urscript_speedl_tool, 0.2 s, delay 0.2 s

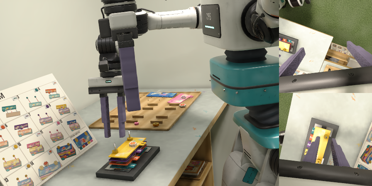R -113 349 987, -5 98 -19, -96 0 26, 34. L -37 172 704, 0 100 0, 8 0 -100, 128. Base. Camera 462, -3 23 97, 99 11 0

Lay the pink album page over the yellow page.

speedl(in_tool([-0.229, -0.034, -0.038, 0.06, 0.07, -0.14]), a=5) # right
rq_move(188) # right
speedl(in_tool([0.000, 0.000, 0.000, 0.00, 0.00, 0.00]), a=5) # left
rq_move(0) # left
set_base([0.000, 0.000, 0.00])
